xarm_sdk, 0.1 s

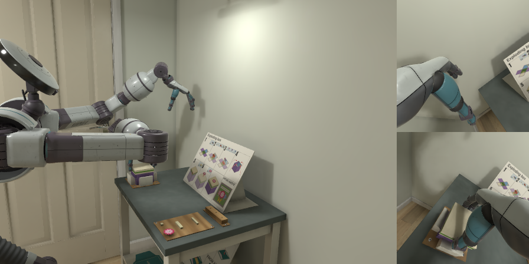R 604 254 886, 2 1 -100, 99 12 2, 97, tips 22 -1 153, 33 116 155, 9 117 154. L 874 410 1179, 0 0 -100, -100 0 0, 119, tips 22 14 152, 30 -130 154, 6 -130 154. Base. Camera 351 -1244 1400, 35 91 -21, 93 -36 2
right.set_servo_cartesian([603.9, 253.7, 886.1, 178.9, -0.3, 97.0])
right.set_gripper_position(693)
right.move_thumb(21.6, -0.9, 153.1)
right.move_index(33.5, 116.2, 154.7)
right.move_middle(8.9, 116.8, 153.9)
left.set_servo_cartesian([873.7, 410.4, 1178.6, -179.8, 0.0, -90.0])
left.set_gripper_position(850)
left.move_thumb(21.6, 13.6, 151.9)
left.move_index(29.9, -129.6, 153.6)
left.move_middle(5.8, -130.2, 154.5)
base.move(0.0, 0.0, 0.0)

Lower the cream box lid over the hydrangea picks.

right.set_servo_cartesian([603.8, 253.9, 882.6, 178.7, -0.5, 96.9])
right.set_gripper_position(586)
right.move_thumb(21.7, 13.3, 154.2)
right.move_index(33.7, 108.5, 155.4)
right.move_middle(8.9, 110.7, 154.1)
left.set_servo_cartesian([873.8, 410.4, 1178.5, -179.8, 0.0, -90.0])
